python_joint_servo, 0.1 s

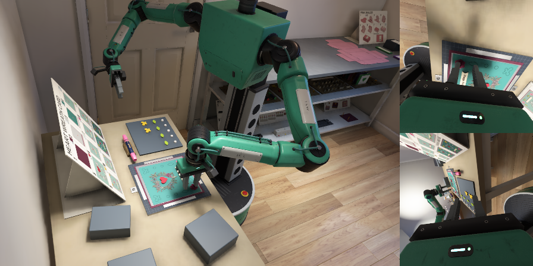R joints 35 79 -63 112 -36 34 1, 487 -282 944, 29 85 -44, -15 -41 -90, 31. L joints 50 49 -58 103 65 -94 118, 562 288 892, 0 -1 -100, 95 -31 0, 31. Torso joints 691. Base. Camera 1092 727 1666, -61 -50 -62, -71 69 14
right.servo_j([0.605, 1.373, -1.094, 1.959, -0.622, 0.587, 0.013])
right.gripper.move(0.031)
left.servo_j([0.869, 0.855, -1.020, 1.792, 1.143, -1.644, 2.054])
left.gripper.move(0.031)
torso.move(0.691)
base.move(0.000, 0.000, 0.000)

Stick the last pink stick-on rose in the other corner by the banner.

right.servo_j([0.604, 1.373, -1.094, 1.960, -0.621, 0.587, 0.012])
left.servo_j([0.876, 0.849, -1.030, 1.780, 1.141, -1.637, 2.051])
